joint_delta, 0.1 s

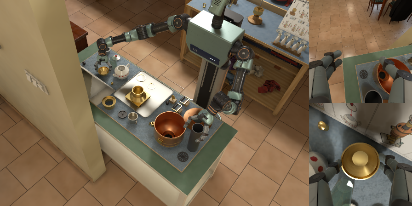R joints 21 53 48 57 -79 26, 456 -660 50, 15 8 -99, 50 -87 0, 82, tips 0 -52 146, 12 47 147, -12 48 147. L joints 43 18 104 29 -101 86, 663 280 386, 69 -18 -70, -25 -97 -1, 89, tips 0 54 146, 12 -52 147, -12 -52 147. Torso joints 739. Base. Camera 1421 590 1664, -48 -37 -80, -64 77 4

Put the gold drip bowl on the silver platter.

R494506512506495507485t500516499i500488499m500487499 L500500500501500500499t500500500i500500501m500500501 B500500500
